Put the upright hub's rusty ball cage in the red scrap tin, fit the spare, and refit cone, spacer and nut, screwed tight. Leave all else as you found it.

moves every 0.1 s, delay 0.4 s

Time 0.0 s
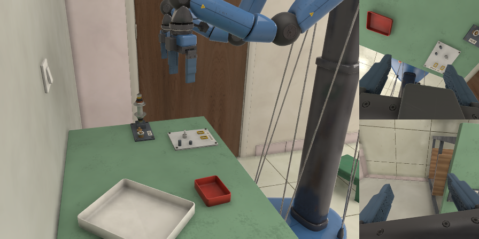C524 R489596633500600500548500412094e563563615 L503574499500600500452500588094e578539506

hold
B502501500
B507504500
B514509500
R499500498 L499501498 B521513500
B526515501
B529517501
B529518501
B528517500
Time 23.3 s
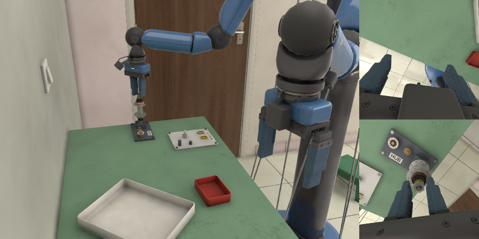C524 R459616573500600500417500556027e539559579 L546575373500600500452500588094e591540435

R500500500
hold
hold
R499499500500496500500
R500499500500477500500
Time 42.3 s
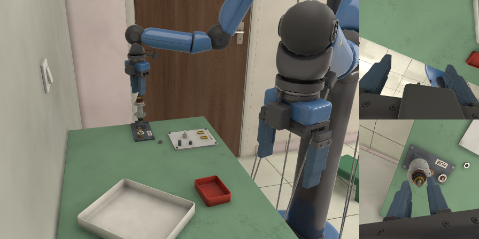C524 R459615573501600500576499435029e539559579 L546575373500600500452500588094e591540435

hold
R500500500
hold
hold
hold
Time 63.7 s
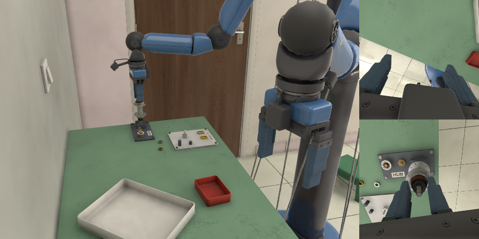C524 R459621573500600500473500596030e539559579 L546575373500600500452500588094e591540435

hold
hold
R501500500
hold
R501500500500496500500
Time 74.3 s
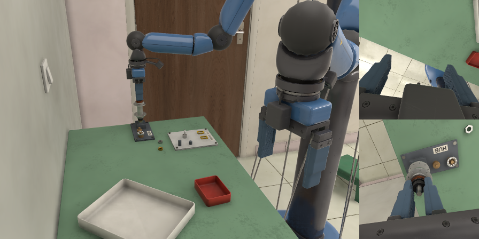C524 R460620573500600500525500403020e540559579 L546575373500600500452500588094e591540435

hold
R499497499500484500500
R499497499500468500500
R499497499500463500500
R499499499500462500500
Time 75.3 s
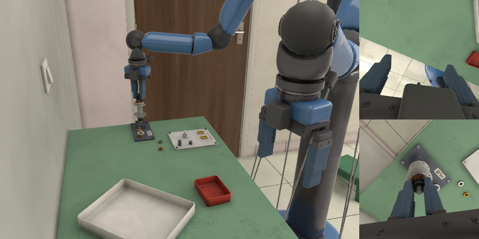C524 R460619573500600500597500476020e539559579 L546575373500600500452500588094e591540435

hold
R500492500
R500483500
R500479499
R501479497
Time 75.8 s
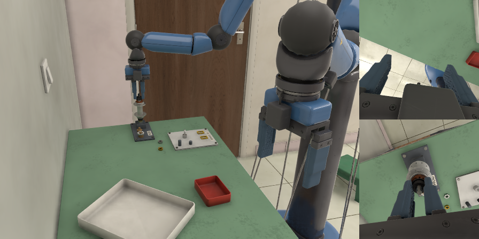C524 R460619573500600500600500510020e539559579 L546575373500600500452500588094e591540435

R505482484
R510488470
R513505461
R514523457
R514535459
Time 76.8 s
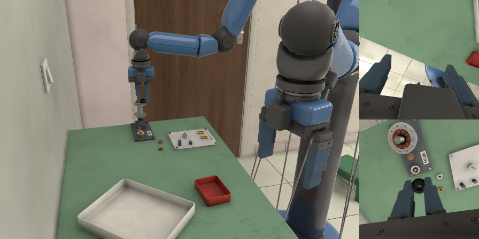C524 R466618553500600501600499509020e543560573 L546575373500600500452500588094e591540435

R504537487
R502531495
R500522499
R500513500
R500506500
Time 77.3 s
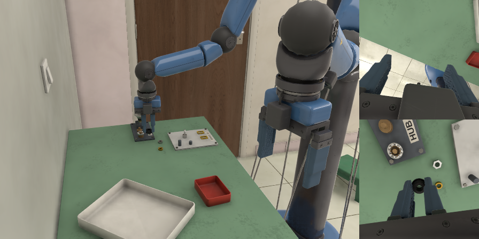C524 R472639537501600501600499509020e541559566 L546575373500600500452500588094e591540435

hold
R501502501
hold
R501502501500500500511
hold
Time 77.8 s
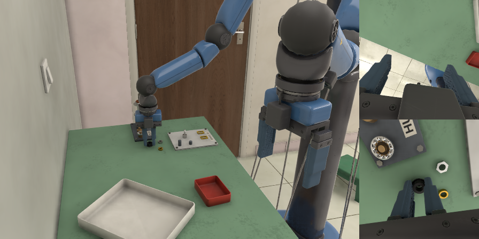C524 R472651534500600500600500509020e536556563 L546575373500600500452500588094e591540435

hold
hold
hold
hold
R500497500
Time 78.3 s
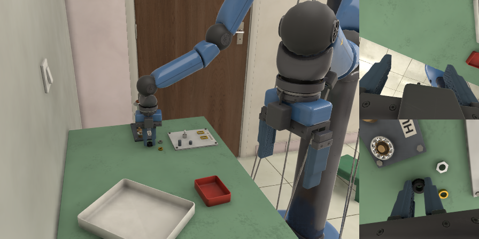C524 R472651534500600500600500509020e537556564 L546575373500600500452500588094e591540435

R500487500500496500500
R500476502500490500506
R498464510500482500500
R494456519500475500500
R491455528500471499500
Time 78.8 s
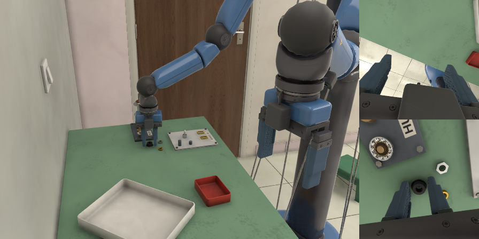C524 R472652534500600500600500509031e537556564 L546575373500600500452500588094e591540435

R489458535500470499500
R488459538500470500500
R487460539501470500500
R486463541501470500500
R486469542500470499500
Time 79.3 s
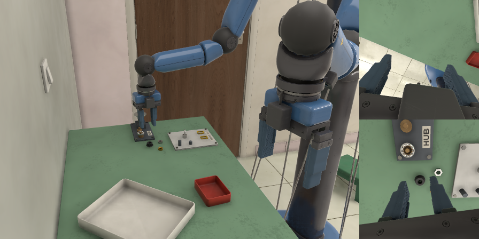C524 R470632541500600500590500544037e544560569 L546575373500600500452500588094e591540435

R487486541500471499500
R488505537501473500500
R493520523501483500500
R497526508
R500523500
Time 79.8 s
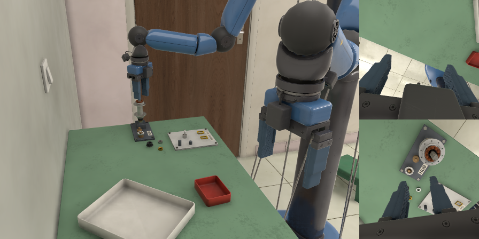C524 R463612563500600500552500586037e541560576 L546575373500600500452500588094e591540435

R501515499500500501484
R501508499
hold
hold
hold
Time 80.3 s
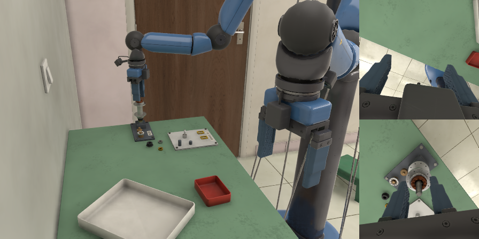C524 R459621573501600500528500596037e539559579 L546575373500600500452500588094e591540435

hold
hold
hold
R500490500
R500480500499500500500
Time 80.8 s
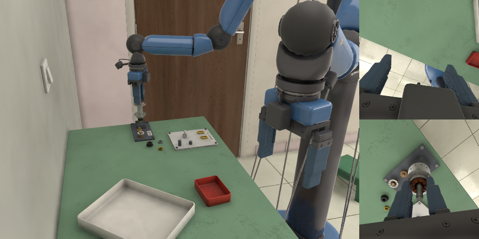C524 R459623573500600500528500596027e539559579 L546575373500600500452500588094e591540435

R500475500498500500500
R502475498498499501500
R509479485498494501500
R517486469497489501500
R524496456497486502500
R529505449496485503500
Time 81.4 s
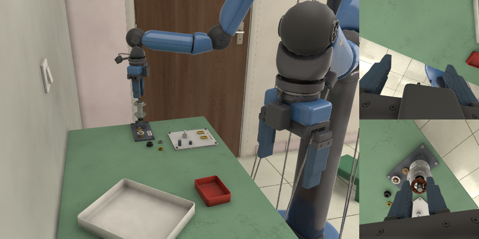C524 R459616573500600499528501596027e539559579 L546575373500600500452500588094e591540435

R530509447496485503500
R530511448496485502500
R530511448496485503500
R530512448496485503500
R530511447497485503500
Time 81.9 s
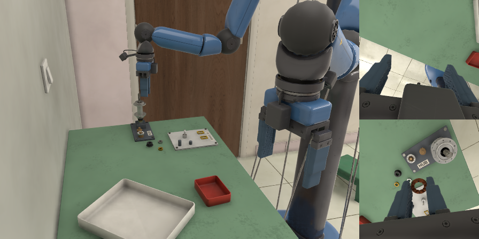C524 R469611555496600493508507599027e549563576 L546575373500600500452500588094e591540435

R530511447497485504500
R530511447496485504500
R530512447496485504500
R530511448497485504500
R530511447497485505500
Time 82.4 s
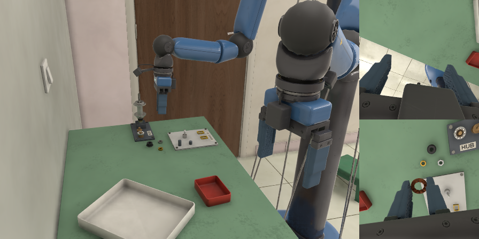C524 R484616529494599487482512598027e560566572 L546575373500600500452500588094e591540435

R529511447497485505500
R529511447497485505500
R529510447497485505500
R530511447497485505500
R529511447497485506500
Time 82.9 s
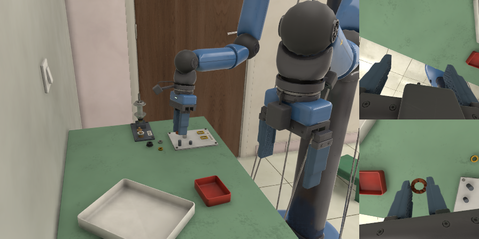C524 R503623497491597479451514586027e564566567 L546575373500600500452500588094e591540435

R528511449497486506500
R521516462498490504500
R512520478499494502500
R505514490499497501500
hold
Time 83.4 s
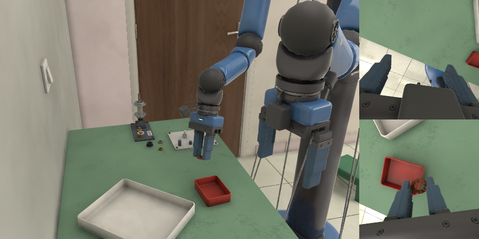C524 R519630469488595472428511568027e563563555 L546575373500600500452500588094e591540435

hold
hold
R498511501
R498523502
R497527502
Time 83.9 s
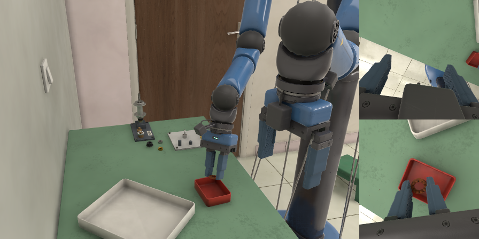C524 R526637457487594469420509560027e563559546 L546575373500600500452500588094e591540435

R497526502
R499520502
R500512501
R500505500
R500501500
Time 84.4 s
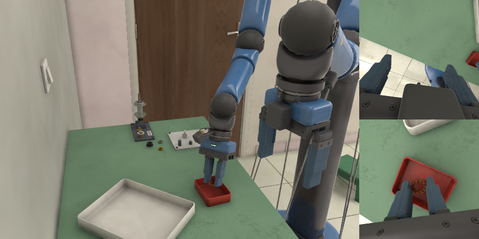C524 R525645458487594469420509560027e561558544 L546575373500600500452500588094e591540435

hold
hold
hold
R501500500500500500510
R501500500500500500505
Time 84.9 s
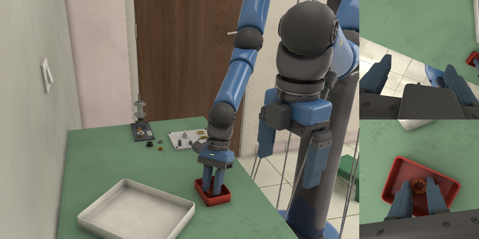C524 R524651458487594468420509560027e559555540 L546575373500600500452500588094e591540435

hold
hold
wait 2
R499492500500501500500
R500477500
R497466506501507497506
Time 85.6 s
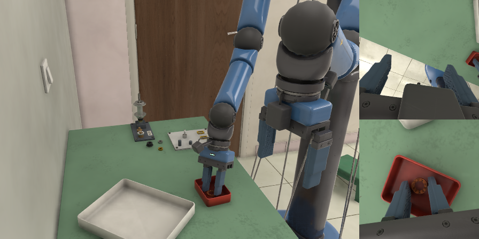C524 R524651458487594469420509560032e560555540 L546575373500600500452500588094e591540435

R491460516502518493500
R482468529502524491500
R472487542502525491500
R465501551502524491500
R463505554502524492500
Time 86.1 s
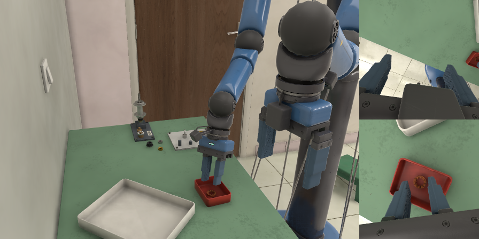C524 R523640460487595471426511566032e562558545 L546575373500600500452500588094e591540435

R464504554503524493500
R465504553504524493500
R465504553504524494500
R465504553504524495500
R464504553504525495500
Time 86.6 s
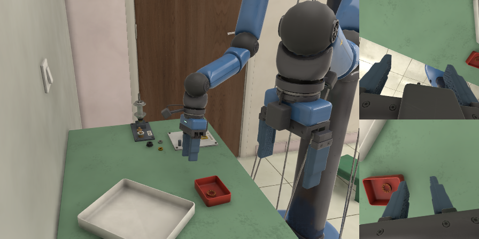C524 R509635481491597478461517591038e560563558 L546575373500600500452500588094e591540435

R463504554504525495500
R464503553504524496500
R465503553504524496500
R464503553505524497500
R464503553505524497500
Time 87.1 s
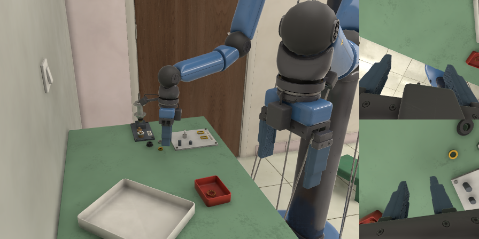C524 R487638513495599488513513598038e555563565 L546575373500600500452500588094e591540435

R468503547505522498500
R474502538504518499500
R483501525503512499500
R493500511
hold
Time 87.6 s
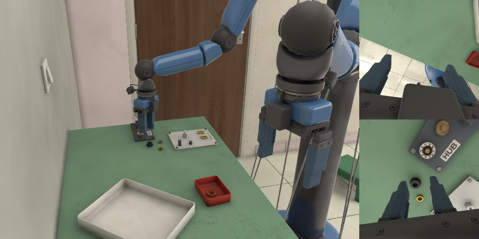C524 R468640542499600497555503583038e543560569 L546575373500600500452500588094e591540435

hold
hold
hold
R500509500
R501518499
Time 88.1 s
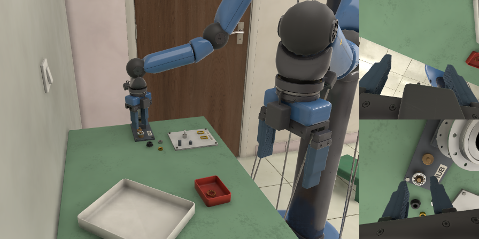C524 R462640551500600500567500574038e535556571 L546575373500600500452500588094e591540435

R500519499
R500514500
R501507500
R500502500
hold
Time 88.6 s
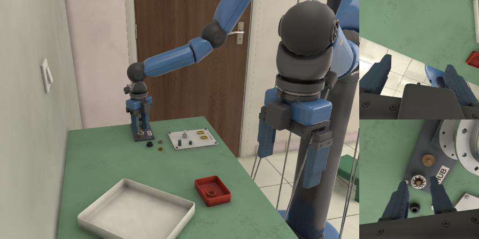C524 R462645551500600500567499575038e534555570 L546575373500600500452500588094e591540435

R500499500500500500484
hold
hold
hold
hold
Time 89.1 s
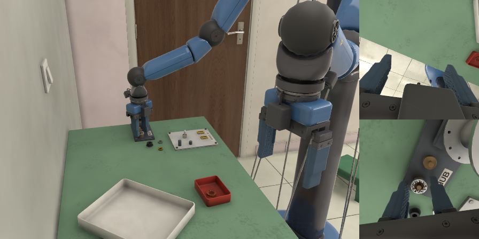C524 R462648551500600500567500575038e531554569 L546575373500600500452500588094e591540435

hold
R500486501
R500470500
R500454500
R501443502500500500500
R500440509
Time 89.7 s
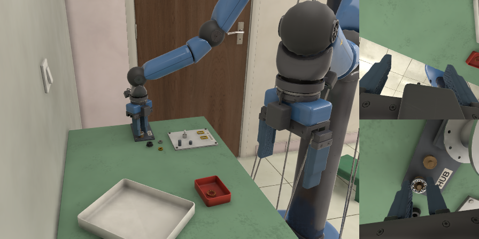C524 R462648551500600500567499575027e531554569 L546575373500600500452500588094e591540435

R499445520
R496456536
R495472547
R495491544
R497505532
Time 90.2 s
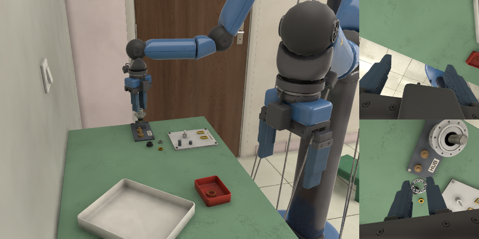C524 R462620553499600500567501575027e540559572 L546575373500600500452500588094e591540435

R499507516
R500503505
R500500500
hold
hold
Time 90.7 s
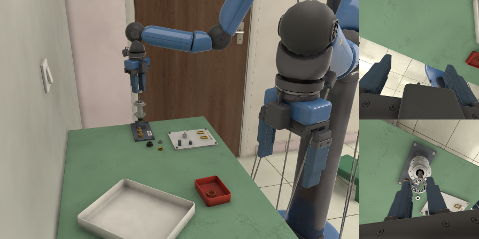C524 R460612573500600500567500575027e539559579 L546575373500600500452500588094e591540435

hold
R500508501
R500517500
R500520500
R500518500
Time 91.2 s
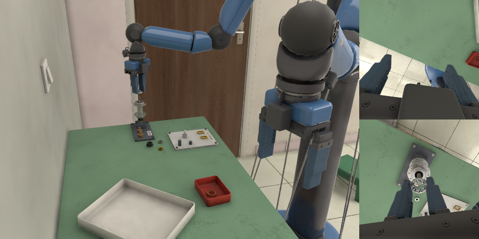C524 R460613573500600500567500575027e539559579 L546575373500600500452500588094e591540435

R500514500
R500509500
hold
hold
R501501500500500500511
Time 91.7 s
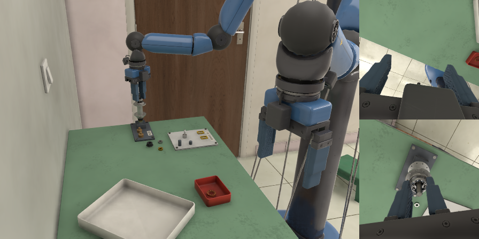C524 R460621573500600500567500575027e539559579 L546575373500600500452500588094e591540435

hold
hold
hold
R500498501
R500491501
R500484500
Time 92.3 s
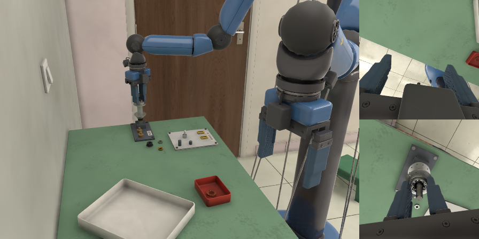C524 R460623573500600500567500575028e539559579 L546575373500600500452500588094e591540435

R500477500
R501474497500499500494
R506479481500491500500
R512489463500483500500
R515508454500479500500
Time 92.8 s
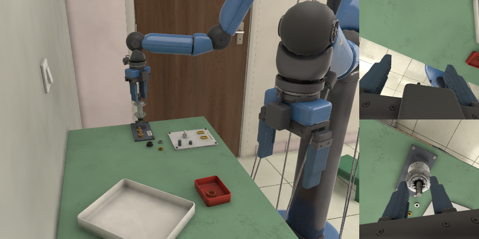C524 R460620573500600500567500575038e539559579 L546575373500600500452500588094e591540435

R515526454500479500500
R514536455499479500500
R513539458499479500500
R512541460499479500500
R511542464499481500500
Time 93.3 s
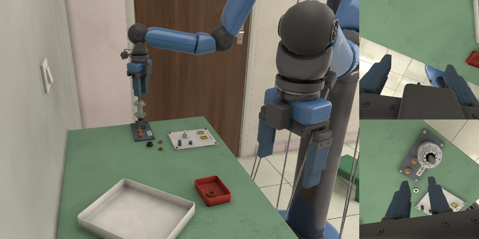C524 R464613560500600501549500587032e542560575 L546575373500600500452500588094e591540435

R508538475500488500500
R504531488
R501517496
R500505500
hold
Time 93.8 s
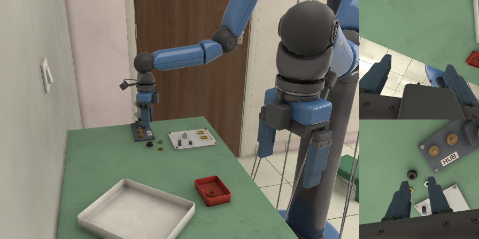C524 R471635537500600500512500599032e543560568 L546575373500600500452500588094e591540435

hold
R500509500
R500518499
R500519499
R500515499
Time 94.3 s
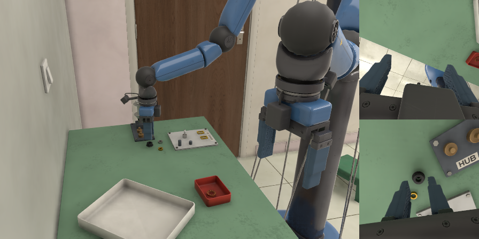C524 R472643534500600500509500600032e541558565 L546575373500600500452500588094e591540435

R500508500
hold
hold
R501499500500500500468
hold
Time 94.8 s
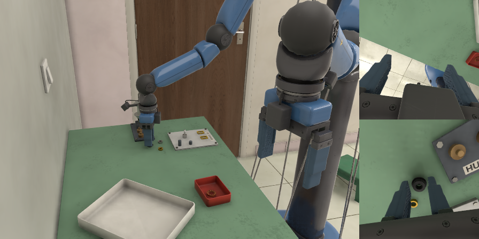C524 R472651534500600500509500600032e537556563 L546575373500600500452500588094e591540435

R500500500
hold
hold
hold
hold
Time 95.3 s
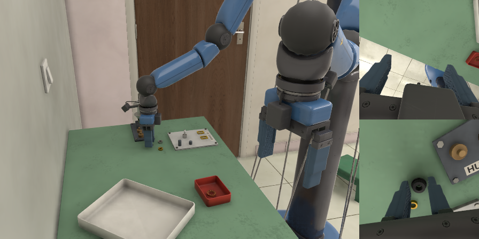C524 R472651534500600500509500600032e537556563 L546575373500600500452500588094e591540435

hold
R500486500
R499471502
R497460512
R494452524
R491451533
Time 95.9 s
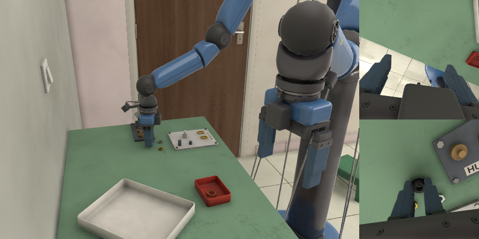C524 R472651534500600500509500600020e537556563 L546575373500600500452500588094e591540435

R488454538
R487455540
R487456541500500500500
R486463545
R486474547
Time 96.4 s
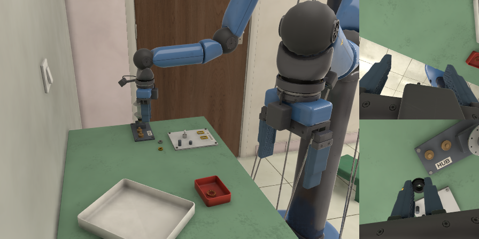C524 R469630543500600500509500600020e544560570 L546575373500600500452500588094e591540435

R488491539
R492505528
R495507515
hold
hold
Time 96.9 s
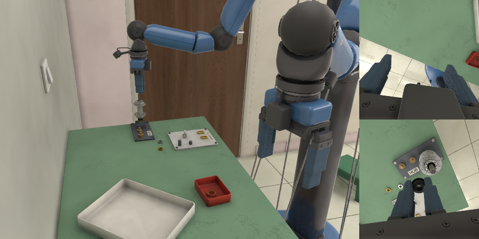C524 R461609568500600499509501600020e541560577 L546575373500600500452500588094e591540435

hold
R501500500
hold
hold
R501500500
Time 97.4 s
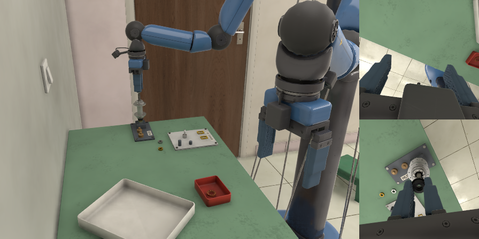C524 R459611574500600500509500600020e539559579 L546575373500600500452500588094e591540435

R501500500
hold
hold
R500504500
R500508500500499500500
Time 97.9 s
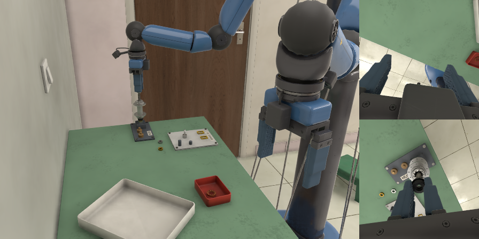C524 R460611574500600500509500600020e539559579 L546575373500600500452500588094e591540435

R500506500
hold
hold
hold
hold
hold
